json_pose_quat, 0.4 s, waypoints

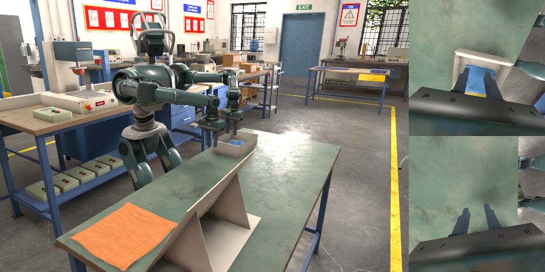R 489 -117 133, 0 1 -100, -100 1 0, 34. L 491 92 134, 0 0 -100, -100 1 0, 34. Base. Camera 1132 -1206 621, -50 80 -33, 85 53 1
{"right": {"position": [0.489, -0.117, 0.133], "rotation": [0.004, -0.703, 0.711, 0.000], "gripper": 0.034}, "left": {"position": [0.491, 0.092, 0.134], "rotation": [0.001, 0.702, -0.712, -0.002], "gripper": 0.034}, "base": [0.000, 0.000, 0.000]}

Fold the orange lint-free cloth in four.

{"right": {"position": [0.490, -0.117, 0.133]}, "base": [0.000, -0.056, -0.001]}
